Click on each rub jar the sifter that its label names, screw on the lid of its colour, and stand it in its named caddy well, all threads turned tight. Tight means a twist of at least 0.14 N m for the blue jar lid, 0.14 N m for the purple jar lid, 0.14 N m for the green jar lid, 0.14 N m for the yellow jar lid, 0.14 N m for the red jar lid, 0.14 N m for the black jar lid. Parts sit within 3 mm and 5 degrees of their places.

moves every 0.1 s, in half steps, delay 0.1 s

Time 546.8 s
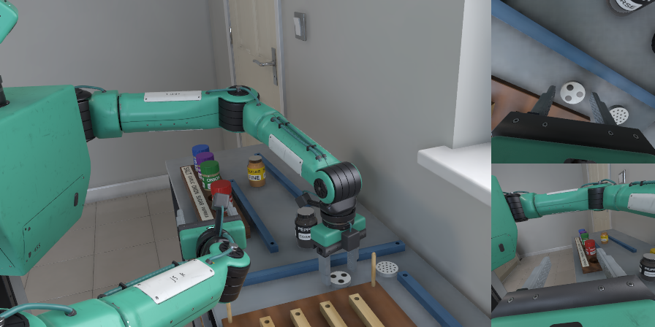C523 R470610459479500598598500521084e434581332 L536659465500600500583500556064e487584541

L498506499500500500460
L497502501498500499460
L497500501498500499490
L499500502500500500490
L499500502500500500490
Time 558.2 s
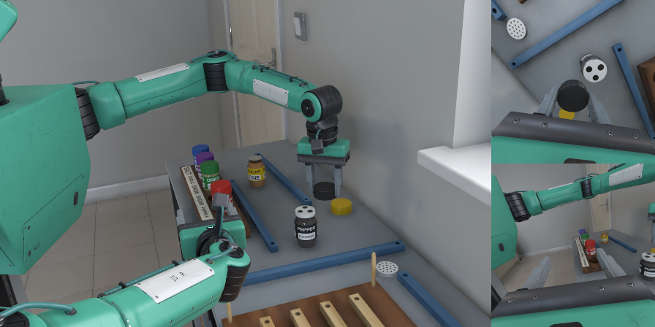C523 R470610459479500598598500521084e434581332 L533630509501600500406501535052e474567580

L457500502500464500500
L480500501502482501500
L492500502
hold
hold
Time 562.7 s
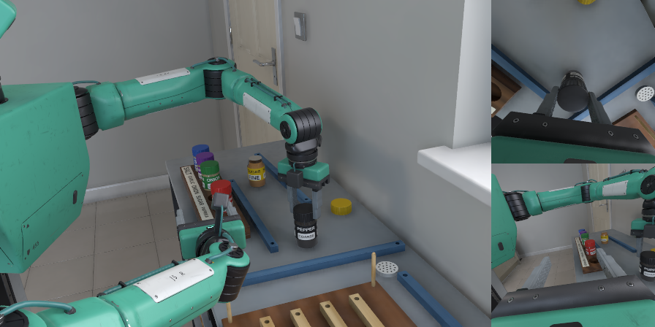C523 R469610459479500598598500521084e434581332 L523641504500600499573500432052e474572581

L500508500501612498500e501506498
L499508502501612498500e501506498
L497508501501614498500e501506498
L497508501501612498500e501508498
L497508501501596498500e501506498
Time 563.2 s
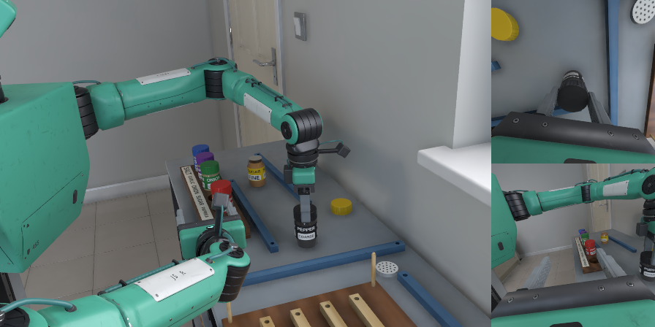C523 R469610459479500598598500521084e434580332 L523641503500600500480499402052e474573580

L497508501501574498500e501506498
L497508501501542498500e501506498
Le501506498
L499508502
hold
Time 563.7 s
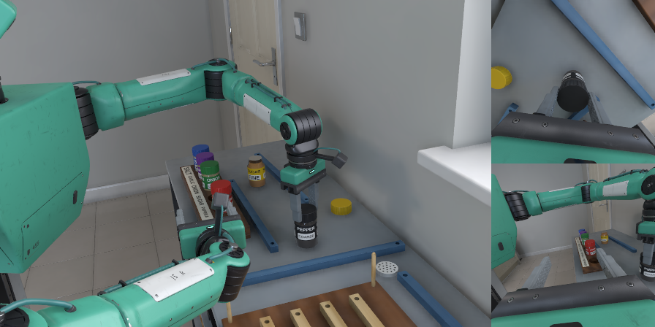C523 R470610459479500598598500521084e434580332 L523641503500600500432500426052e474573580

hold
L499502502
L496492502
L493478503500490500500
L487456501500474500500
L477428501498450499500e494462505
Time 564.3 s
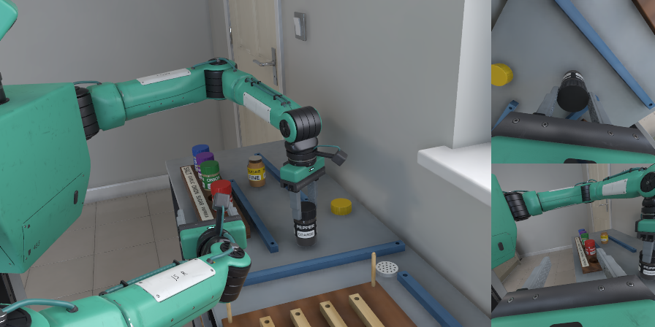C523 R470610459479500598598500521084e434580332 L522638503500600500436500423052e474573581

L467404502499428497500
L459390503500408500500
L454390503500394500500
L454390503500390500500e483448510
L452396503498390499500e482446509
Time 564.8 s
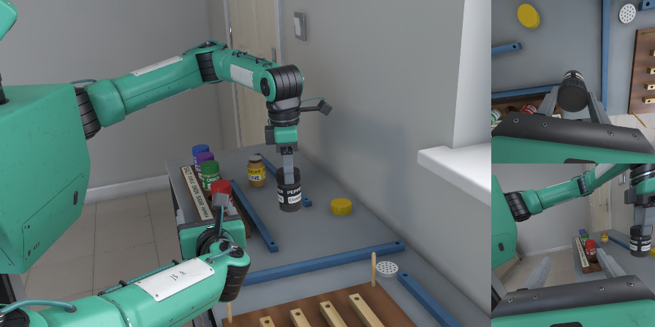C523 R470610459479500598598500521084e434580332 L513613504501600500507500400052e470562585

L452414503497388501500e482452509
R499498502 L452438503497388501500e482460509
R509500508500498500500 L453466504499388502500e484474509
R521500522500496500500 L454486503500390500500e486482510
R541498543500494500500 L454498503500390500500e487482508
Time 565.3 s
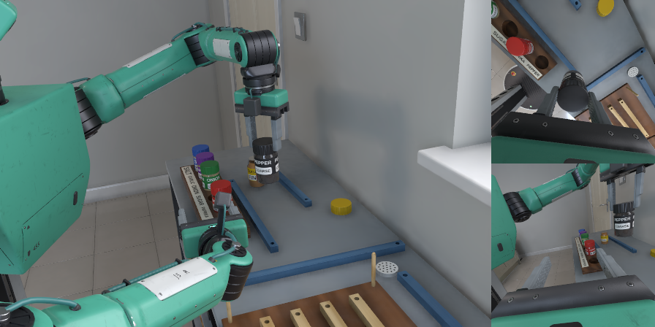C523 R471610461478500598598500522084e435581333 L501597505500600500588499453052e465550588

R555498565500490500500 L453498504498388499500e485484511
R561498591500488500500 L452498506498388499500e484486513
R556498612500488500500 L453498504497390501500e485486511
R537498625500490500500 L457498502497400501500e486484510
R513498628501492498500 L463496501498414499500e488486506
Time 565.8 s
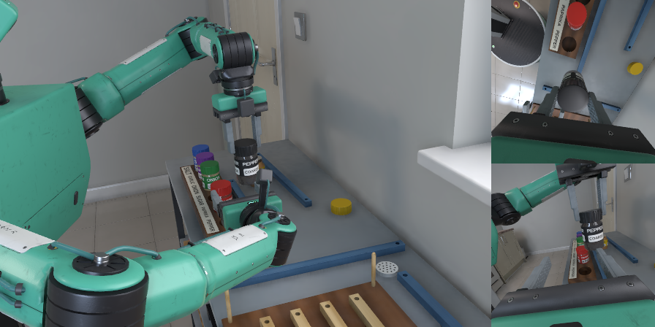C523 R486610482469500595595500531084e452582354 L489597505500600500588500548052e460546592

R489498619 L471496500500438500500e492490504
R477498601 L481496499500460500500
R477498569 L489496498500480500500
R483498542
R490498518
